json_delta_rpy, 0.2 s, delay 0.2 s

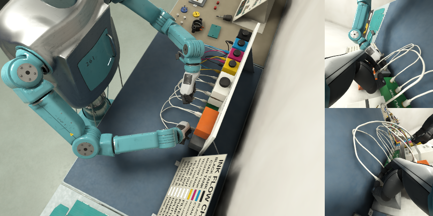R 570 -55 46, 42 0 -91, 0 100 0, 1, tips 18 35 107, 19 57 107, 6 45 62. L 521 75 157, 42 0 -91, 0 100 0, 1, tips 18 -34 106, 19 -57 107, 7 -45 63. Base. Camera 571 -446 1088, -14 41 -90, 90 43 6

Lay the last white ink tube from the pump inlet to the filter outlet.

{"right": {"position": {"x": 0.3, "y": -0.7, "z": 0.6}, "grip": 0.00, "thumb": {"thumb_x": -0.2, "thumb_y": 2.6, "thumb_z": -2.3}, "index": {"index_x": 0.0, "index_y": -1.6, "index_z": -1.4}, "middle": {"middle_x": 0.0, "middle_y": 0.0, "middle_z": 1.1}}, "left": {"grip": 0.00}}
